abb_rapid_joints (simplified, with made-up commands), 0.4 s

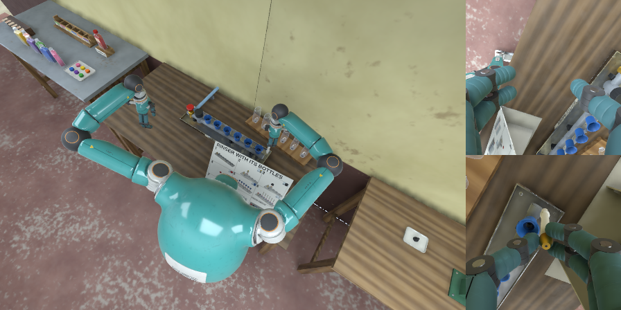R joints 104 51 -75 92 -79 92 41, 488 -106 228, 0 0 -100, -92 -39 0, 6, tips 0 -12 146, 12 10 147, -12 11 147. L joints 87 121 -61 114 -64 97 32, 299 470 315, 0 0 -100, 97 24 0, 56, tips 0 37 145, 12 -36 147, -12 -36 147. Torso joints 470. Base. Camera -178 -160 1219, 45 18 -88, 41 -91 3
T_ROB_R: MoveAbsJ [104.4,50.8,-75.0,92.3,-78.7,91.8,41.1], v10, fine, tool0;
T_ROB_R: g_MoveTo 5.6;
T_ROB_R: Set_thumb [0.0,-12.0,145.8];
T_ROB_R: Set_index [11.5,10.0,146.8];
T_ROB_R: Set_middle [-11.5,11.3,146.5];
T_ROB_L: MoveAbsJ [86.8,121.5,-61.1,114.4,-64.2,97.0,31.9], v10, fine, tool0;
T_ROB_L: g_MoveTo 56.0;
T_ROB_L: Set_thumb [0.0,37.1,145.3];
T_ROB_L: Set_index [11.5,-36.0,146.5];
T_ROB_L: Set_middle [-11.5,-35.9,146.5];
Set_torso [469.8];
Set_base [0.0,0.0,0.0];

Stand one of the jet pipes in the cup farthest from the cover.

T_ROB_R: MoveAbsJ [107.1,40.7,-76.1,82.5,-79.1,91.6,54.7], v200, fine, tool0;
T_ROB_R: g_MoveTo 0.0;
T_ROB_R: Set_thumb [0.0,-9.3,144.9];
T_ROB_R: Set_index [11.5,7.8,146.3];
T_ROB_R: Set_middle [-11.5,10.3,146.6];
T_ROB_L: MoveAbsJ [86.8,121.5,-61.1,114.5,-64.2,97.1,32.0], v10, fine, tool0;
T_ROB_L: g_MoveTo 56.1;
T_ROB_L: Set_thumb [0.0,37.4,145.4];
T_ROB_L: Set_index [11.5,-36.1,146.5];
T_ROB_L: Set_middle [-11.5,-36.0,146.5];
Set_base [0.1,0.1,0.0];
